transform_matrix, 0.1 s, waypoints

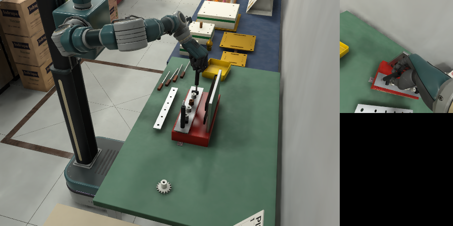R 541 28 183, 0 -1 -100, 98 -18 0, 9, tips 15 33 124, 24 58 125, 6 58 125, -10 40 63, -21 40 56. Base. Camera 733 -1131 918, -20 74 -65, 96 27 1
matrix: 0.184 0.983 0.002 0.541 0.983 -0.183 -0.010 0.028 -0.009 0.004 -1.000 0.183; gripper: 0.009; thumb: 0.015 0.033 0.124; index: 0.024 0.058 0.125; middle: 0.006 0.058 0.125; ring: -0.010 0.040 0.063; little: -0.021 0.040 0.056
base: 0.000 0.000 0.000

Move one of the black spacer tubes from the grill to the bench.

matrix: 0.184 0.983 0.003 0.542 0.983 -0.184 -0.012 0.028 -0.011 0.005 -1.000 0.236; gripper: 0.000; thumb: 0.016 0.042 0.121; index: 0.023 0.053 0.124; middle: 0.005 0.054 0.123; ring: -0.010 0.040 0.061; little: -0.021 0.040 0.054
